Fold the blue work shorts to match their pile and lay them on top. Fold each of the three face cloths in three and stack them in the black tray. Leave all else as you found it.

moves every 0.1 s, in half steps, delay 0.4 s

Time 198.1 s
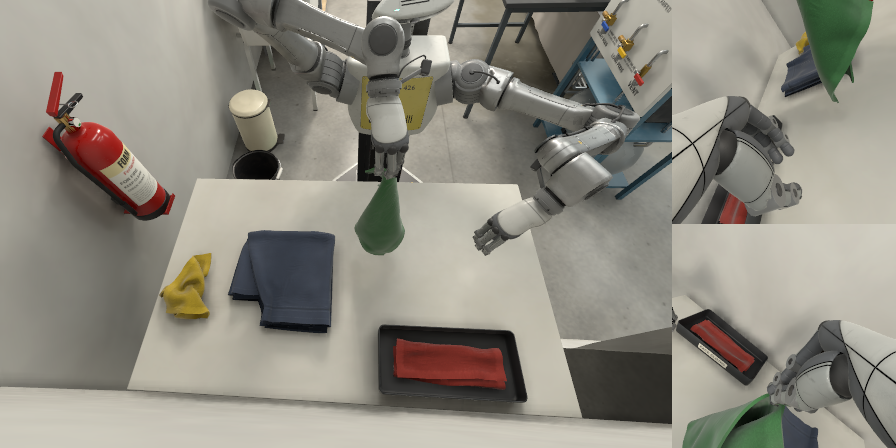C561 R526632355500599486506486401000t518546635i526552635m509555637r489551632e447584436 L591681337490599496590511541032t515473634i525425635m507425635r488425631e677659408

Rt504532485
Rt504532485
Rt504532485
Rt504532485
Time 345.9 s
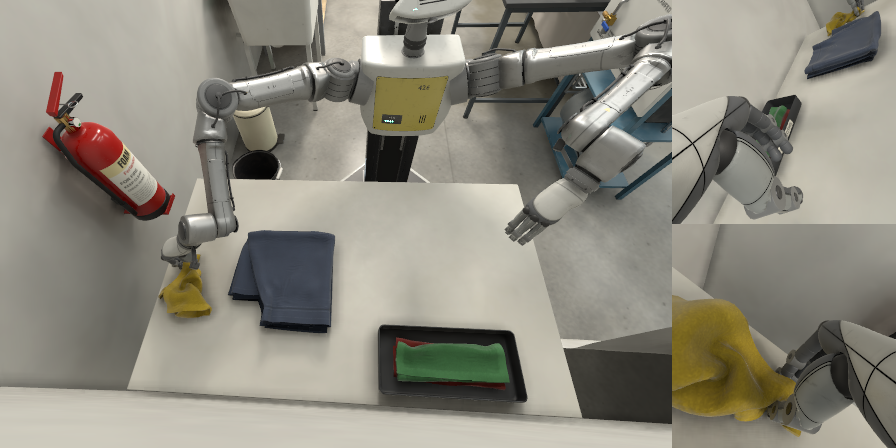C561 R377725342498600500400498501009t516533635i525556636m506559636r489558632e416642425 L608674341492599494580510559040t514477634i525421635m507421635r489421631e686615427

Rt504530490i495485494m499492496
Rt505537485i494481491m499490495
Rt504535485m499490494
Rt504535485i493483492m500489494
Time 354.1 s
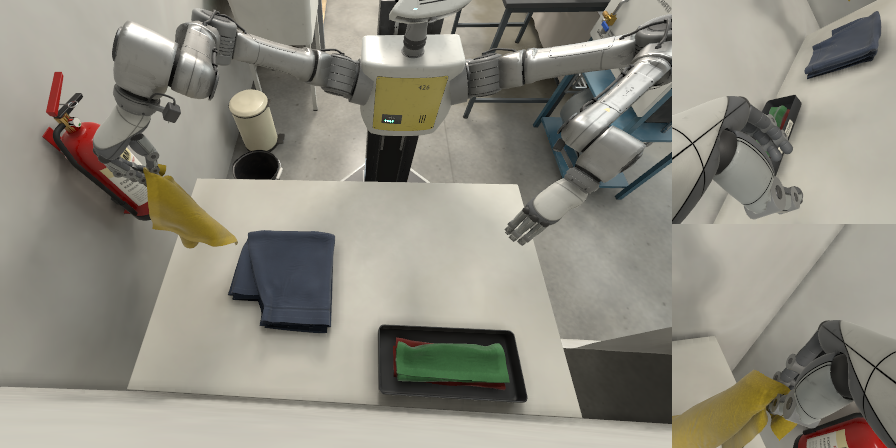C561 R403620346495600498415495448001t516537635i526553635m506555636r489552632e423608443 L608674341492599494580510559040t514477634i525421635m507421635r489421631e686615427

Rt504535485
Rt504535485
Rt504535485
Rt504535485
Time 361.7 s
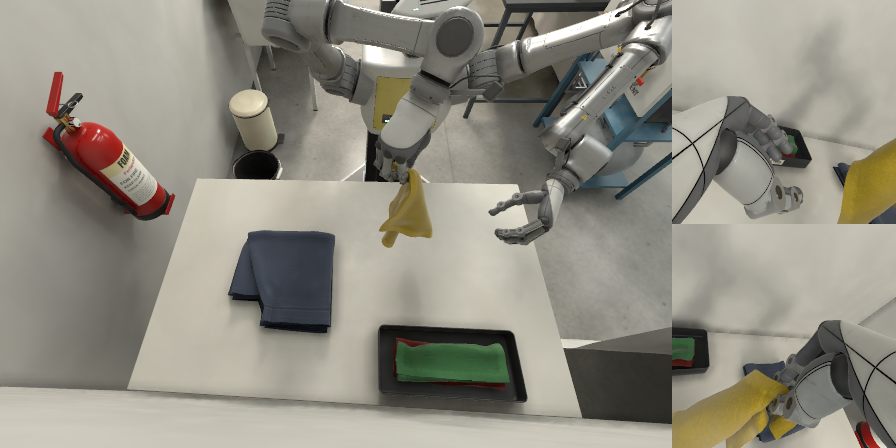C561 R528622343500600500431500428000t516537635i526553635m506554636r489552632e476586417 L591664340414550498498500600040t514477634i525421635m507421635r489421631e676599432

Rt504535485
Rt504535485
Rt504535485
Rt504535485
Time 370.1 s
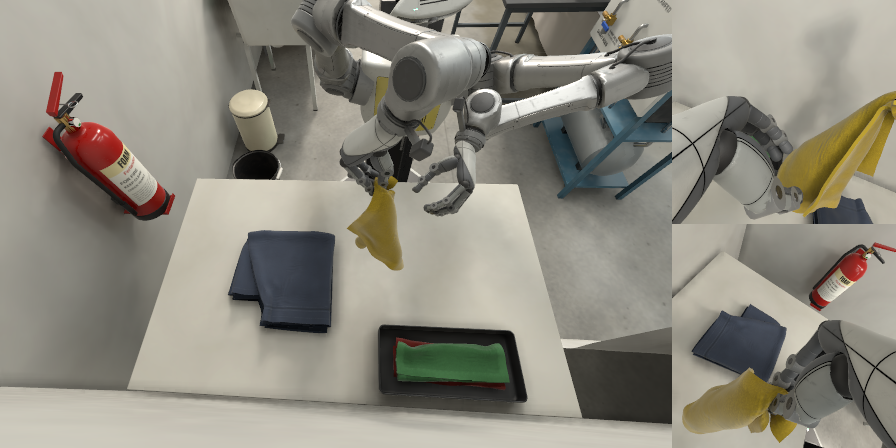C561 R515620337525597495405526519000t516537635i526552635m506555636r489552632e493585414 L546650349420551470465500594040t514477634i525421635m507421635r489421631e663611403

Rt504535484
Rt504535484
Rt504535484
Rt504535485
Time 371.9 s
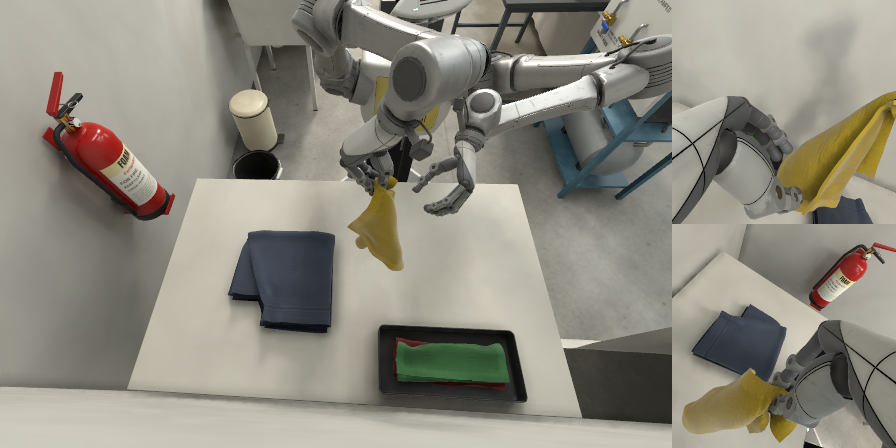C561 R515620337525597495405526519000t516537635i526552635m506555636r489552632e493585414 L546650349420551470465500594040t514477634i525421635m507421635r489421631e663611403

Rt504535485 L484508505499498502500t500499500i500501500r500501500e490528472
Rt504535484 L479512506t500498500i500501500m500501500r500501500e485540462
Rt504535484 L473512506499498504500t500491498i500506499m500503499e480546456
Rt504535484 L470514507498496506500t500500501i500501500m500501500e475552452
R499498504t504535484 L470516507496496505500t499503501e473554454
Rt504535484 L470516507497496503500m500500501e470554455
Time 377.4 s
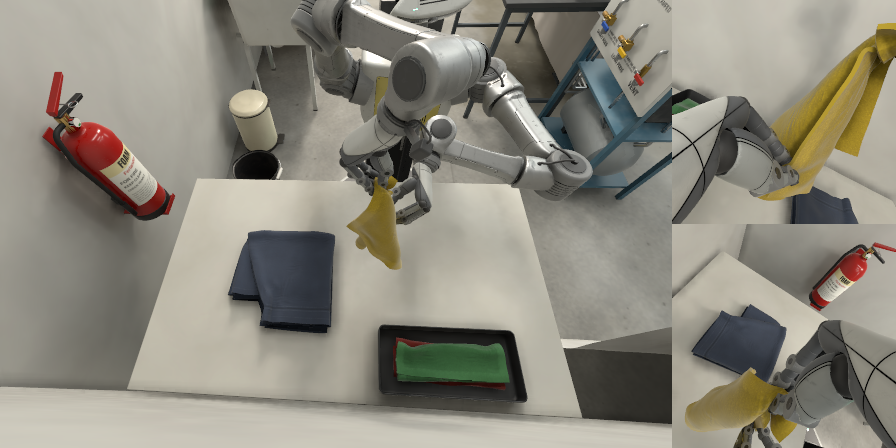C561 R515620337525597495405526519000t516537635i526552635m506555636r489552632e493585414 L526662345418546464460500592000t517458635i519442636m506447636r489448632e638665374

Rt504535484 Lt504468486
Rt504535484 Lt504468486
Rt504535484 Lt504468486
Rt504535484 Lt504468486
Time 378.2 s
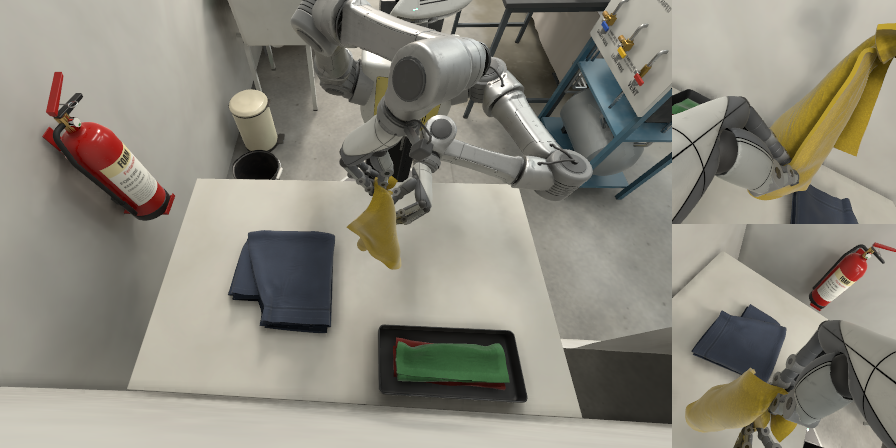C561 R515620337525597495405526519000t516537635i526552635m506555636r489552632e493585414 L526662345418546464460500592000t517458635i518442636m506448636r489448632e638665374

Rt504535484 Lt504468486
Rt504535484 Lt504468486
Rt504535484 Lt504468486
Rt504535484 Lt504468486
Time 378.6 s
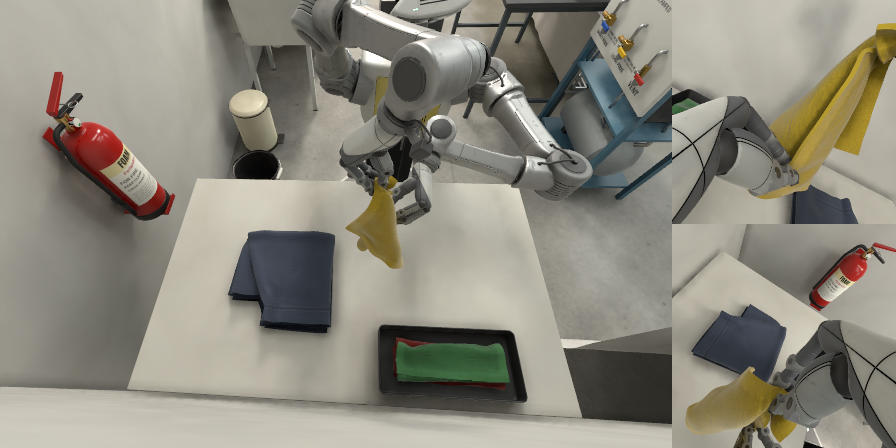C561 R515620337525597495405526519000t516537635i526552635m506555636r489552632e493585414 L526662345418546464460500592000t517458635i518442636m506448636r489448632e638665374

Rt504535484 Lt504468486
R501500504t504535484 L505498504499502497500t504468486
R499502508500496500500t504535484 L513498506500504494500t504468486
R503504511499492502500t504535484 L523498507501504490500t504468486
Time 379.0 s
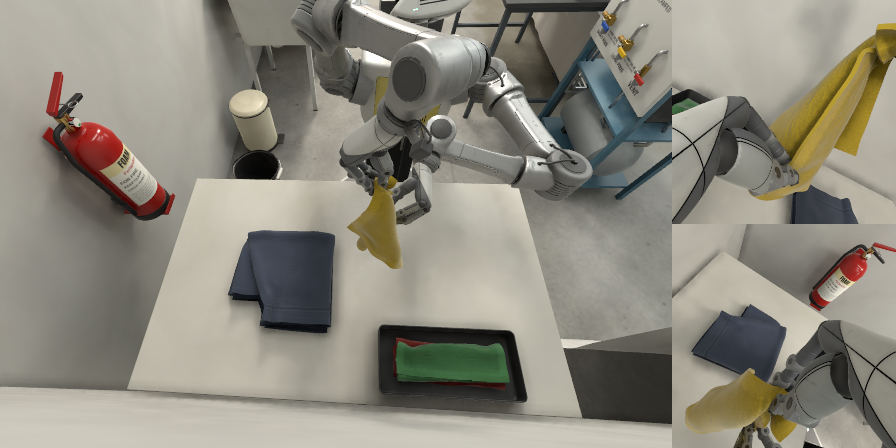C561 R515620337525597495405526519000t516537635i526552635m506555636r489552632e493585414 L526662345418546464460500592000t517458635i518442636m506448636r489448632e638665374

R503508516499488502500t504535484 L530498510502506486500t504468486
R505510516499486502500t504535484 L538496512502508482500t504468486
R505512518499484502500t504535484 L542496513502510480500t504468486
R507514519499484502500t504535484 L543496512503508478500t504468486
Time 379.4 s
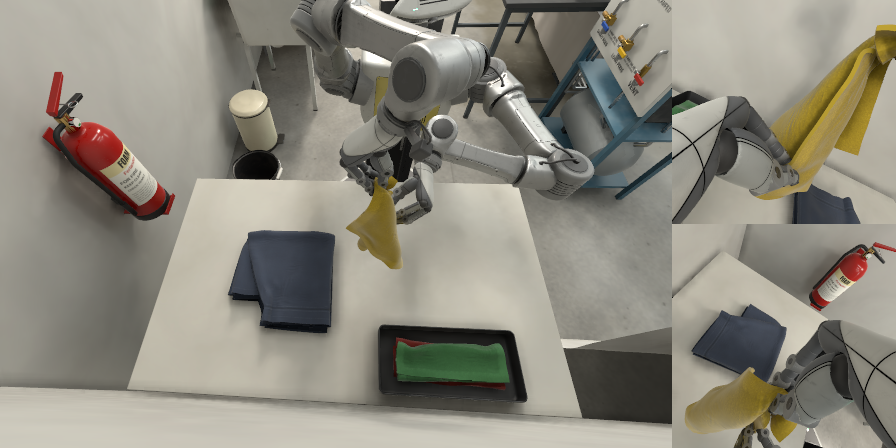C561 R515621337525597496405526517000t516537635i526552635m506555636r489552632e492585415 L527662345419548466461501592000t517458635i518442636m506448636r489448632e641664375

R507516519501484503500t504535484 L543496512503508478500t504468486
R507516519501484504500t504535484 L541494511503510478500t504468486
R507516519499482504500t504535484 L541496511505510478500t504468486e545462525
R508516520499482502500t504535484 L541494511505510478500t504468486
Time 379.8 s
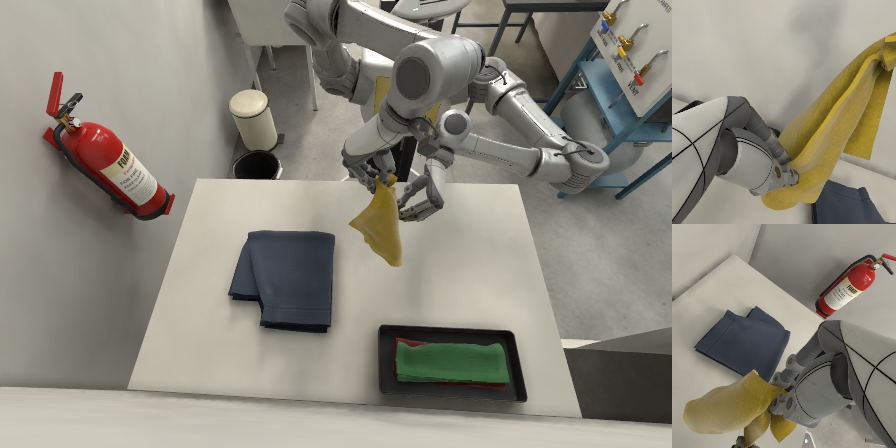C561 R516624340524597498403524507000t516537635i526552635m506554636r489552632e488583418 L535663347424558471467504594000t517458635i518442636m506448636r489448632e650659378

R508516520499484502500t504535485e491496508 L538492512503510478500t504468486
R508518520499484502500t504535485e493494508 L536490513503510478500t504468486
R510520520499482502500t504535484 L536492512503508478500t504468486
R510520520501482503500t504535484 L536492512503508478500t504468486
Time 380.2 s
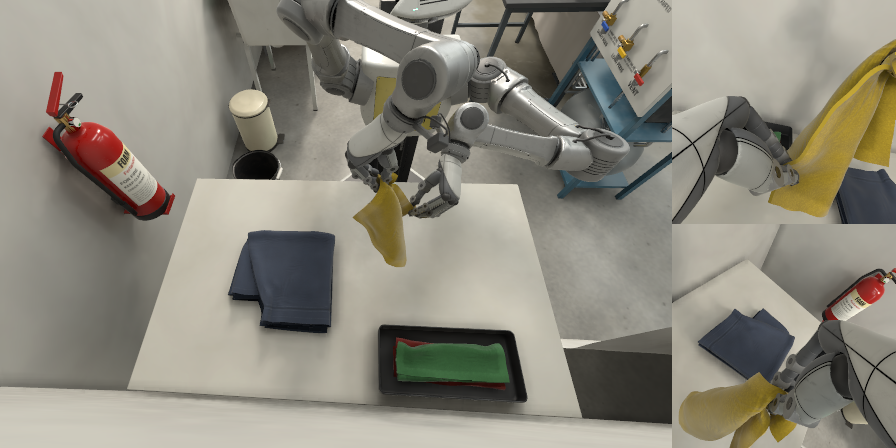C561 R518627344521598501402521495000t516537635i526552635m506554636r489552632e485582421 L544663349432570477473506596000t517458635i518442636m506448636r489448632e658651383

R511520518499484504500t504535485 L534490511503508478500t504468486
R513520519499484504500t504535485 L534490511503508478500t504468486
R512520521499482502500t504535485 L534490511503510478500t504468486
R512522521499482502500t504535485 L532490510505510478500t504468486
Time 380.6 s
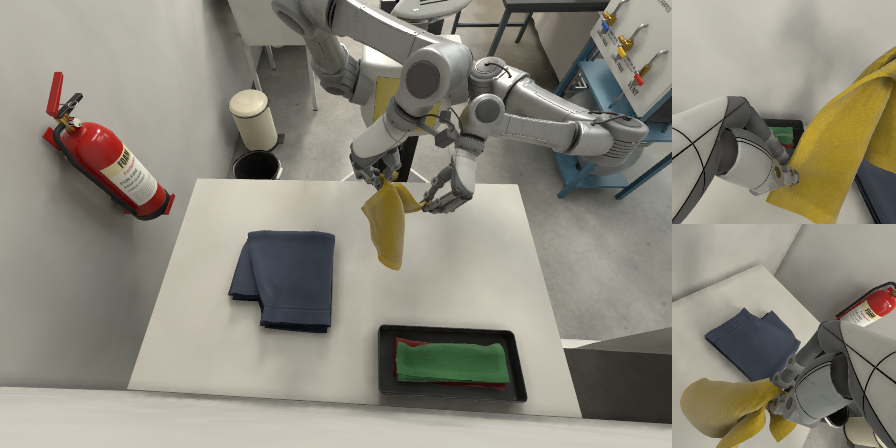C561 R520632347520598503403520484000t516537635i526552635m506554636r489552632e482580423 L553662352442580483481507598000t517458635i518442636m506448636r489448632e664644388

R512524521499484502500t504535485 L530488512505510478500t504468486
R515524519499484502500t504535485 L530488512503508478500t504468486
R515524519499484502500t504535485 L530488512502508480500t504468486
R517524520499482502500t504535485 L530488510502508480500t504468486
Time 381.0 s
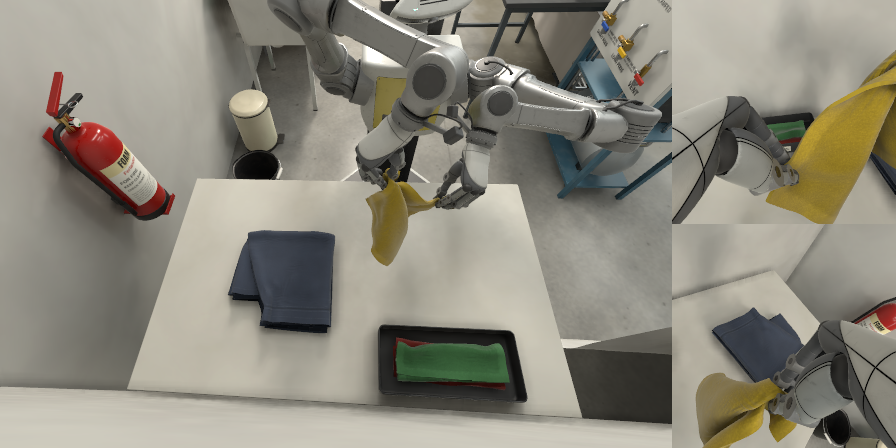C561 R522635350517598505405518474000t516537635i526552635m506554636r489552632e481580424 L559661353453587487487508599000t517457635i518442636m506448636r489448632e667640391

R516524522499482502500t504535485 L528488511503510478500t504468486
R519524521497484501500t504535485 L528486511503510478500t504468486
R517526520497484503500t504535485 L526486510503508478500t504468486
R519528521497484503500t504535485 L526486510503508478500t504468486
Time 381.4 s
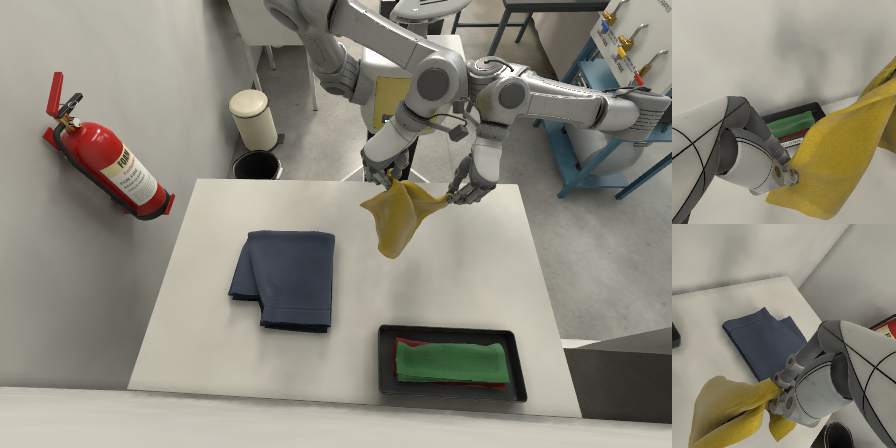C561 R526641354514599506409515461000t516537635i526552635m506554636r489552632e479580425 L567659356467594492495506600000t517457635i518442636m506448636r489448632e670634396

R520528521499482502500t504535485e504498499 L524486512503510478500t504468486m500510495
R520526521499484502500t504535485 L522486511502510480500t504468486
R521524519497484501500t504535485 L520486511502508480500t504468485
R518520516497486501500t504535485 L518488510504506482500t504467485i502520491
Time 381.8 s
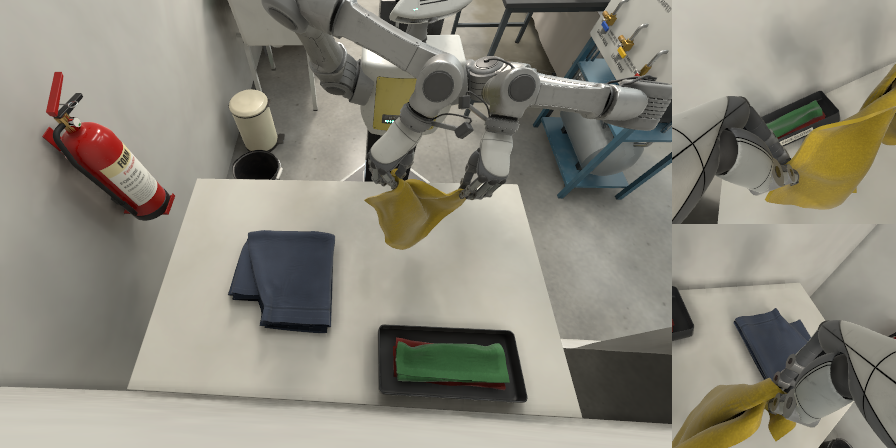C561 R529647358511599506414513451000t516538635i526553635m506554636r489552632e478580426 L574657358481598496502504600000t517457635i518442636m506448636r489448632e671629398

R513516512500490500500t504535485 L512488508502506486500t504467485
R505510510500494500500t504535485 Lt504468485
R503504505t504535484 L501496503t504468485i495517492
Rt504535484 Lt504468485i494515493
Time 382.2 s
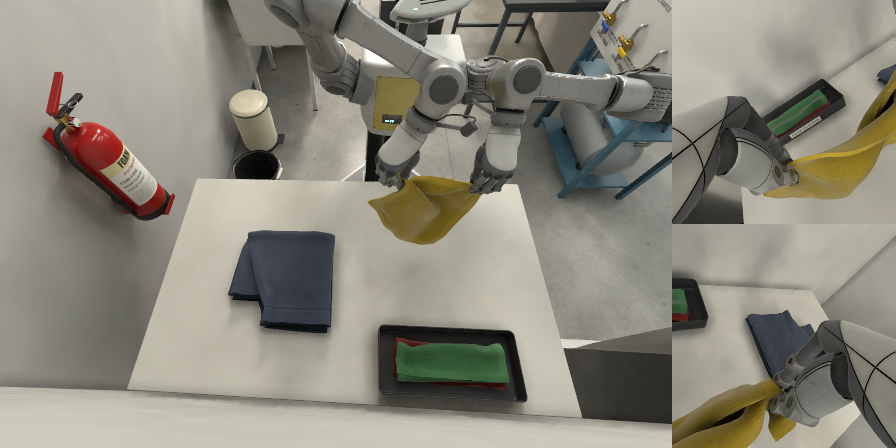C561 R534653362509599506420511441000t516538635i526553635m506554636r489552632e479579426 L579654360495600499509502600000t517458635i519443636m508448636r489448632e670626399

Rt504535485 Lt504468485
Rt504535485 Lt504468485
Rt504535485 Lt504468485i492513494
Rt504535484 Lt504467485
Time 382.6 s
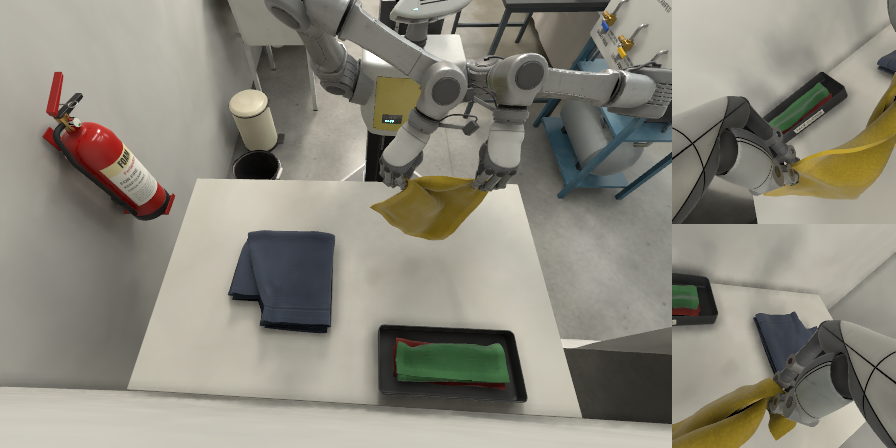C561 R535655363508599507422511438000t516538635i526553635m506554636r489552632e480579426 L581653360500600500511500599000t517457635i527446635m509448636r489448632e670625400

Rt504535484 Lt504468485
Rt504535484 Lt504468485i495515493
Rt504535485 Lt504468485
Rt504535485 Lt504468485
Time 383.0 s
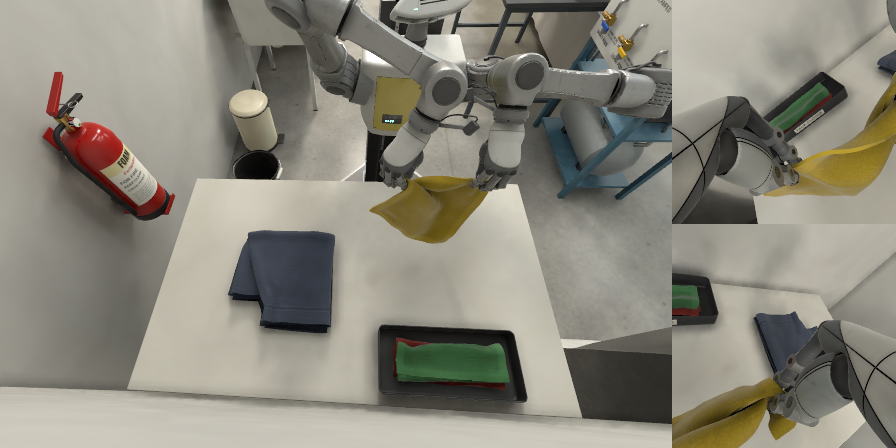C561 R536655363508599507422511438000t516538635i526553635m506554636r489552632e480579425 L581653360500600500511500599000t517457635i526447635m509448636r489448632e670625400

Rt504535484 Lt504467485i492513494
Rt504535484 Lt504467485
Rt504535485 Lt504467485
Rt504535485 Lt504467485
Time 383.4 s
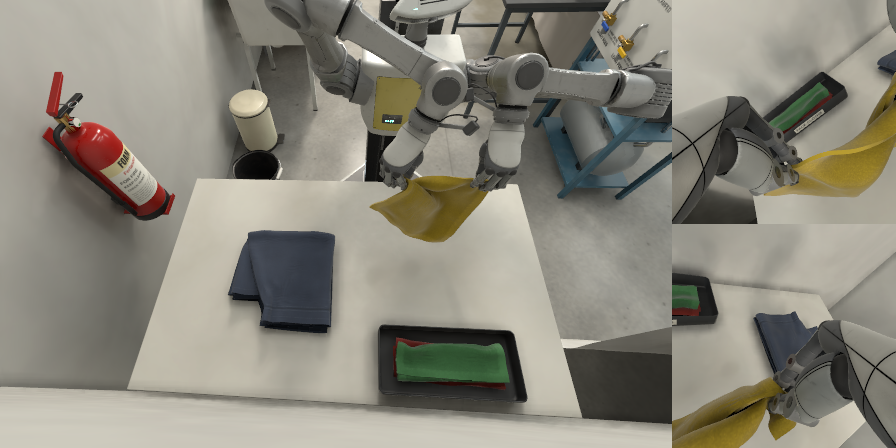C561 R536655363508599507422511438000t516538635i526553635m506554636r489552632e480579425 L581653360499600500511500599000t517457635i529449635m509448636r489448632e670625400

Rt504535484 Lt504467485
Rt504535484 Lt504467485
Rt504535484 Lt504467485
Rt504535485 Lt504467485
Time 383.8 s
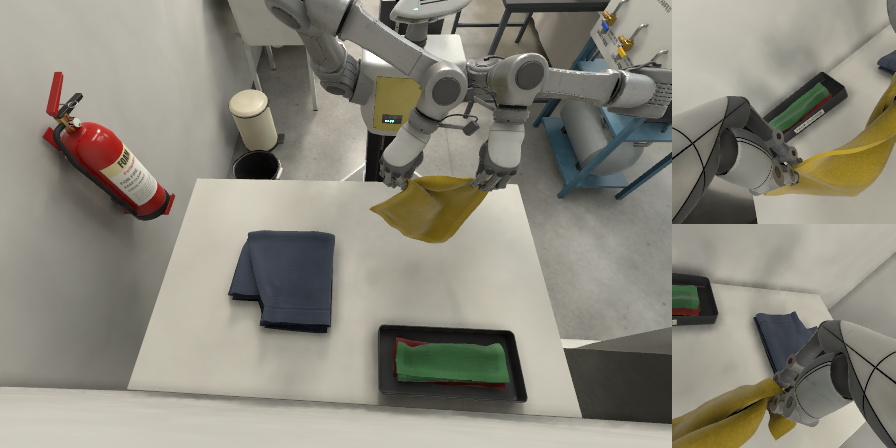C561 R536655363508599507422511438000t516538635i526553635m506554636r489552632e480579425 L581653360499600500511500599000t517457635i529449635m509448636r489448632e670625400

Rt504535485 Lt504467485
Rt504535484 Lt504467485
Rt504535484 Lt504467485
Rt504535485 Lt504467485
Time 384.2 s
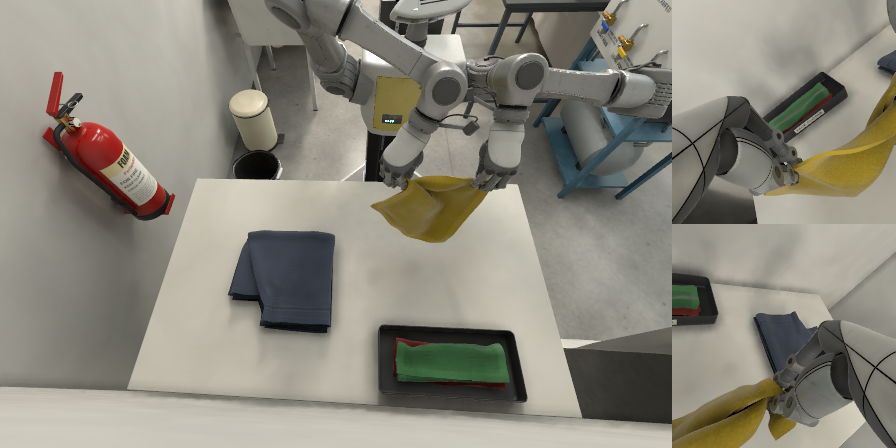C561 R536655363508599507422511438000t516538635i526553635m506554636r489552632e480579425 L581653360499600500511500599000t517457635i529449635m509448636r489448632e670625400

Rt504535485 Lt504467485
Rt504535484 Lt504467485
Rt504535484 Lt504467485
Rt504535484 Lt504467485
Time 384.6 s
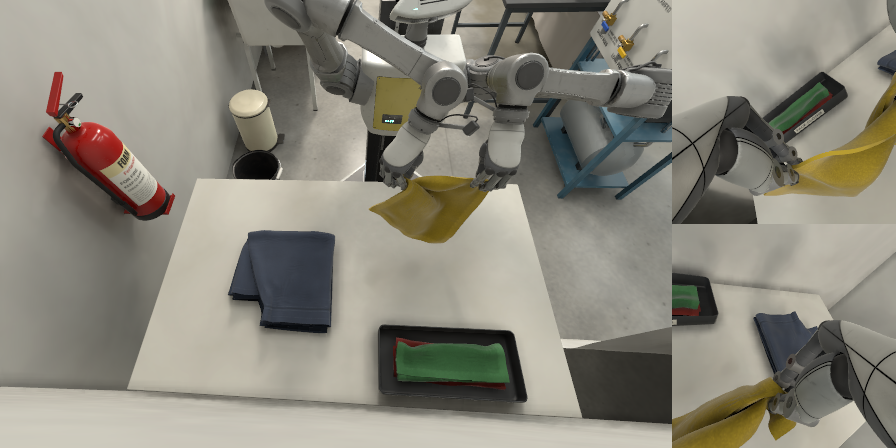C561 R536655363508599507422511438000t516538635i526553635m506554636r489552632e480579425 L581653360499600500511500599000t517457635i529449635m509448636r489448632e670625400

R497500503t504535485 Lt504467485
R498508506500498500500t504535485 L499504504501502498500t504467485
R498520508500496500500t504535484 L498512506501506498500t504467485
R499534510500494500500t504535484 L498520508500508500500t504467485
R500546513500492500500t504535485 L499526508500512500500t504467485
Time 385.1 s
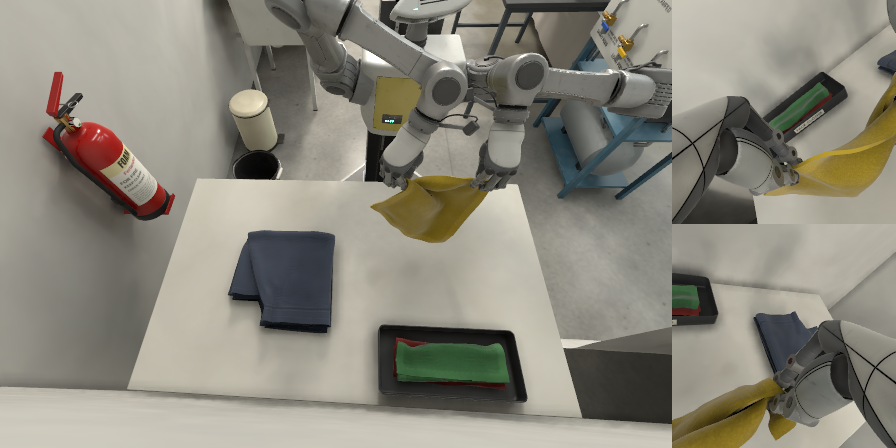C561 R536655363508599507422511438000t516538635i526553635m506554636r489552632e480579425 L581653360499600500511500599000t517457635i529449635m509448636r489448632e670625400

R500554513500490500500t504535485 L500532506500514500500t504467485e517520505
R501556509500488500500t504535484 L501534504500516500500t504467485
R501558504498486499500t504535484 L500534500500518500500t504467485
R504560499498486499500t504535485e502518473 L500532494500520500500t504467485
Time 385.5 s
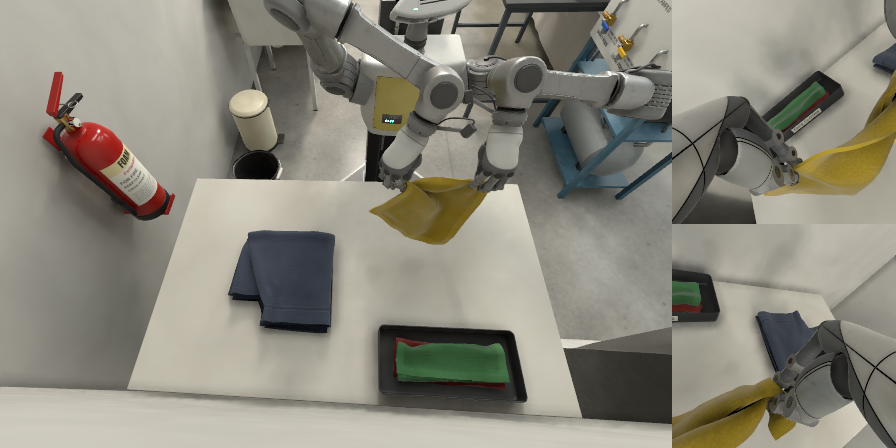C561 R535660364508599507424511436000t516538635i526553635m506554636r489552632e479581424 L581657361500600500516500599000t517457635i529449635m509448636r489448632e672627400

R512560495501482498500t504535485e508520469 L504534480502522501500t504467485
R518558491501482498500t504535484 L510534470503522499500t504467485
R519550487500482500500t504535484 L511532459503518499500t504467485
R516542482498486499500t504535484 L510532457503514499500t504467485
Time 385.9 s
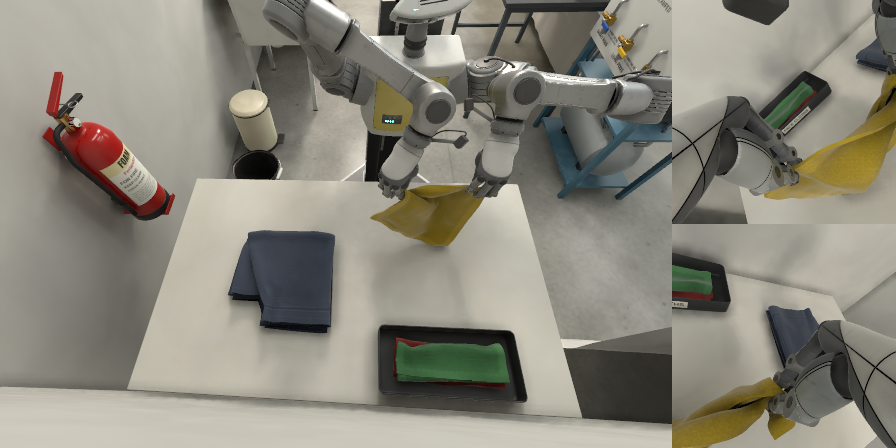C561 R536672365507599507430510430000t516538635i526553635m506554636r489552632e478584419 L581664361500600500527500596000t517457635i528449635m509447636r489448632e675632401

R516534478498488499500t504535485 L506530454503510499500t504467485
R515528473499490497500t504535485 L508528450503508499500t504467485
R512526468500492500500t504535485 L506526447503506499500t504467485
R508526467500492500500t504535484 L504528447t504467485
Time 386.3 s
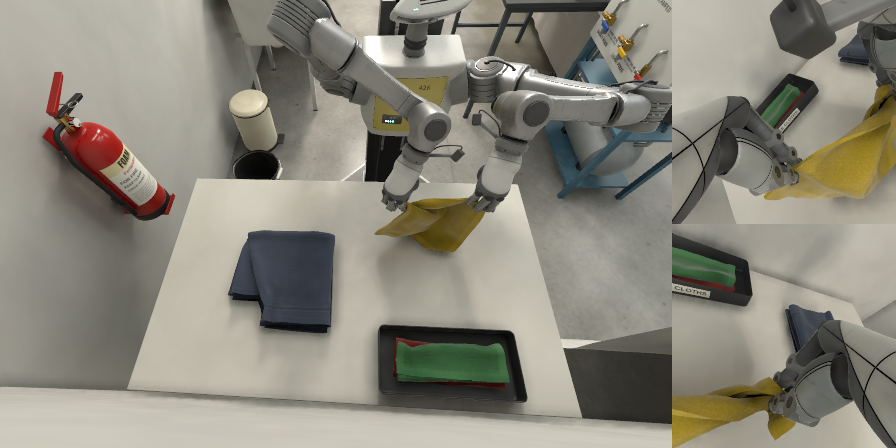C561 R540683363506599509439510422000t516538635i526553635m506554636r489552632e481588413 L583671354501600502540497591000t517457635i529449635m509447636r489448632e677638400

R507526464t504535484 L504530449500502500500t504467485
R503526465499496497500t504535484 L503532451501502498500t504467485
R501524463498496499500t504535485 L503534453503502499500t504467485
R500524462498496499500t504535485e510526476 L501536452503500499500t504467485
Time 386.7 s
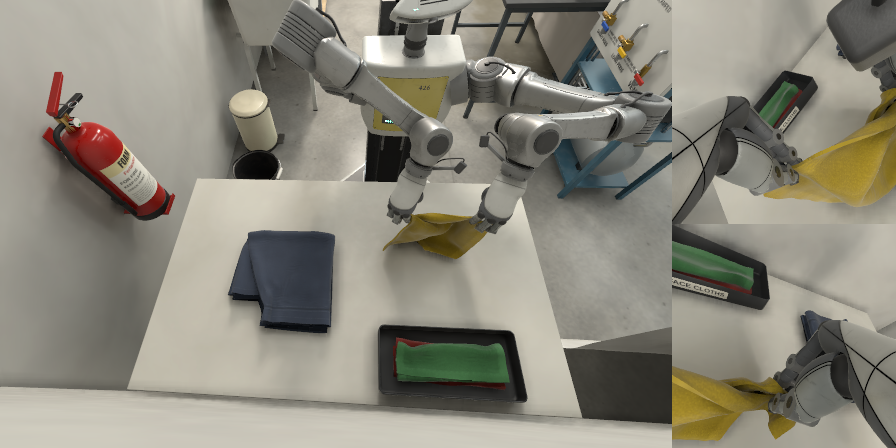C561 R542689357506599509443511418000t516538635i526553635m506554636r489552632e483592408 L585676345502600505545495589000t517457635i529449635m509447636r489448632e677642398

R500524460498496499500t504535484e512526475 L501536452503500499500t504467485
R500526460t504535484e510528474 L500536454501500498500t504467485
R498524460t504535484 L498538455501500498500t504467485
R498526461t504535485 L497540457503500497500t504467485
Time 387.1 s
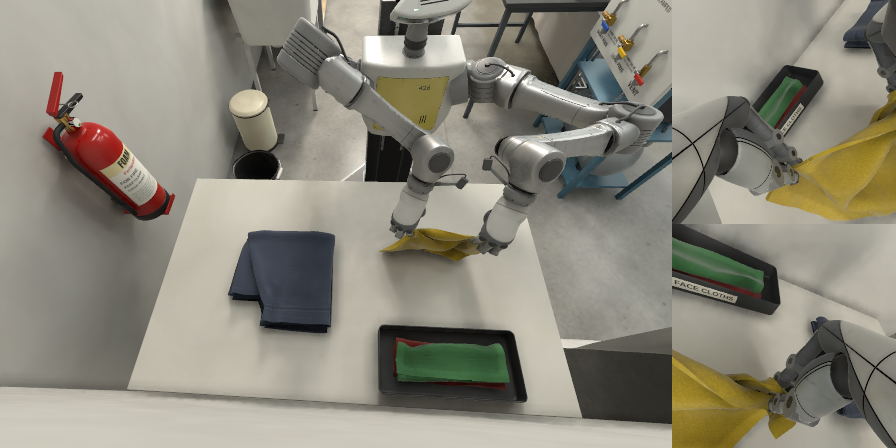C561 R544695348505599509447511416000t516538635i526553635m506554636r489552632e485599402 L586684333503600507546492588000t517457635i529449635m509447636r489448632e673648394

R496528461t504535485 L495540456t504467485
R495530463500498500500t504535484 L496540459503498499500t504467485e471518478
R495528463t504535484 L496542461503498499500t504467485
R495530463t504535484 L496542461503498499500t504467485
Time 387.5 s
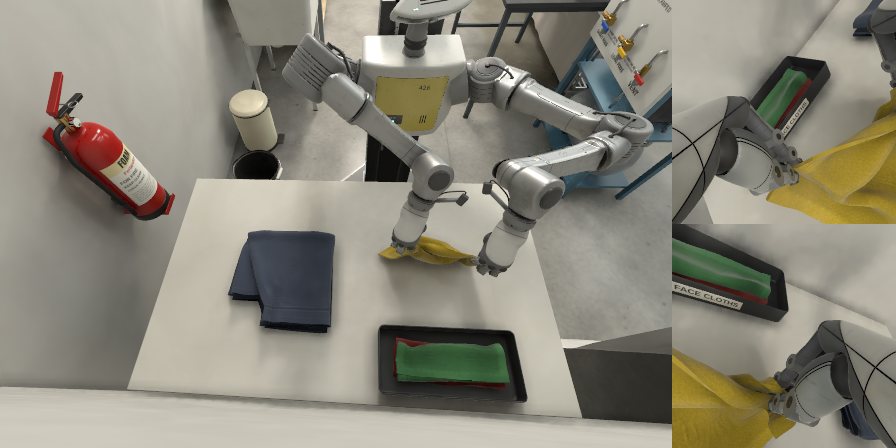C561 R544701340505599509448511415000t516538635i526553635m506554636r489552632e487604397 L586692323504599509546490588000t517457635i529449635m509447636r489448632e669653389

R495530463t504535485 L494544460501496496500t504467485
R493532464t504535485e511534478 L496546461503496497500t504467485
R493530464t504535484e513534479 L496546465503496497500t504467485
R495530465t504535484e513536479 L496546467503496499500t504467485
